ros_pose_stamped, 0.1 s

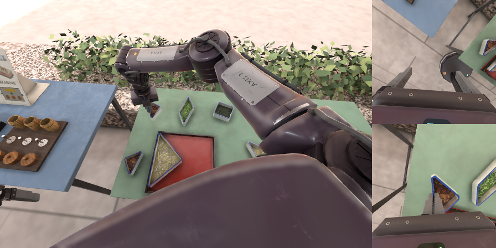R 595 -50 104, 0 0 -100, -15 -99 0, 3. L 327 394 234, 0 0 -100, 0 -100 0, 110. Base. Head -25 58. Camera 116 -27 679, 48 -23 -85, -42 -91 0
right_pose: {position: {x: 0.5954, y: -0.0504, z: 0.1043}, orientation: {x: 0.997, y: -0.076, z: 0.002, w: 0.001}}
right_gripper: {position: 0.0027}
left_pose: {position: {x: 0.3275, y: 0.3937, z: 0.2336}, orientation: {x: 1.000, y: 0.000, z: -0.001, w: 0.001}}
left_gripper: {position: 0.1100}
base: {forward: 0.0000, left: 0.0000, turn_left: 0.000}
head: {pan: -0.436, tilt: 1.011}

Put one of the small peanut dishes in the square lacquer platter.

right_pose: {position: {x: 0.5833, y: -0.0562, z: 0.1048}, orientation: {x: 0.988, y: -0.154, z: -0.002, w: 0.000}}
right_gripper: {position: 0.0001}
left_pose: {position: {x: 0.3276, y: 0.3938, z: 0.2334}, orientation: {x: 1.000, y: 0.000, z: -0.001, w: 0.001}}
head: {pan: -0.434, tilt: 1.011}
